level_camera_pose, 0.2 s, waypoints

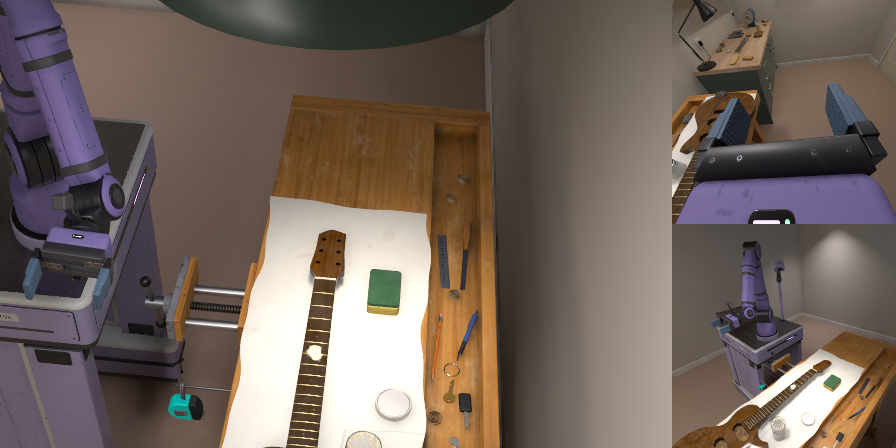R -375 1110 950, -9 7 -99, -99 -8 9, 94. Camera 1484, 2 71 71, 100 -3 0
R406778488491507401401492509094

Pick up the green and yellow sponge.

hold
